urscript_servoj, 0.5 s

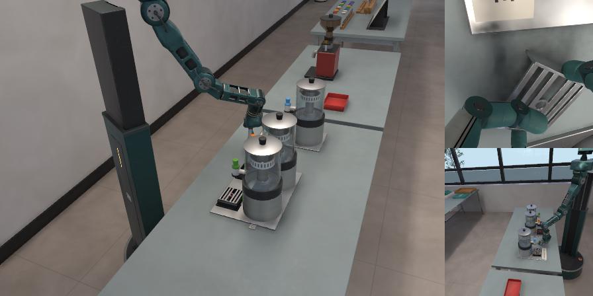R joints 24 22 49 22 -80 63, 443 -159 22, -1 -29 -96, -3 -96 29, 70, tips 0 19 124, 48 28 153, -47 27 153. Torso joints 811. Base. Camera -557 -1380 1008, 46 71 -54, 82 -57 -5
servoj([0.4133, 0.3860, 0.8484, 0.3761, -1.4041, 1.0965])
rq_move(135)
set_thumb([0.000, 0.019, 0.124])
set_index([0.048, 0.028, 0.153])
set_middle([-0.047, 0.027, 0.153])
set_torso([0.811])
set_base([0.000, 0.000, 0.0000])

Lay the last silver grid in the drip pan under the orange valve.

servoj([0.4533, 0.2406, 1.2356, 0.3526, -1.6709, 1.0751])
rq_move(160)
set_index([0.026, 0.015, 0.150])
set_middle([-0.026, 0.015, 0.150])
